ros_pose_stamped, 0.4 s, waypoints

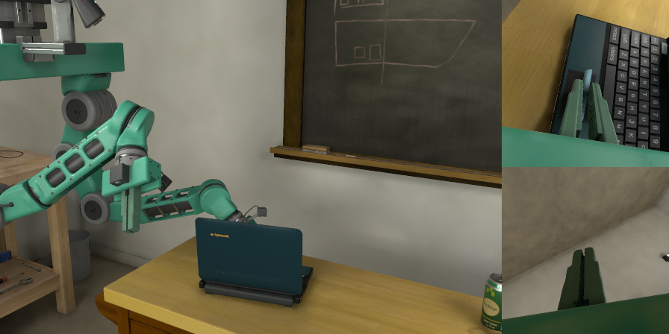R 505 -145 277, 42 -52 -74, 91 18 39, 2. L 546 333 25, 66 13 -74, 19 -98 0, 10. Base. Camera 1120 -774 634, -48 84 -26, 87 50 1
right_pose: {position: {x: 0.5049, y: -0.1452, z: 0.2768}, orientation: {x: 0.639, y: 0.680, z: -0.050, w: 0.356}}
right_gripper: {position: 0.0023}
left_pose: {position: {x: 0.5460, y: 0.3327, z: 0.0249}, orientation: {x: -0.929, y: -0.090, z: -0.358, w: 0.035}}
left_gripper: {position: 0.0096}
base: {forward: 0.0000, left: 0.0000, turn_left: 0.000}

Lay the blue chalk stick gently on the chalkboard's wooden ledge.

right_pose: {position: {x: 0.5047, y: -0.1451, z: 0.2767}, orientation: {x: 0.639, y: 0.680, z: -0.050, w: 0.356}}
right_gripper: {position: 0.0062}
left_pose: {position: {x: 0.5467, y: 0.3333, z: 0.0339}, orientation: {x: -0.929, y: -0.090, z: -0.358, w: 0.035}}
left_gripper: {position: 0.0066}
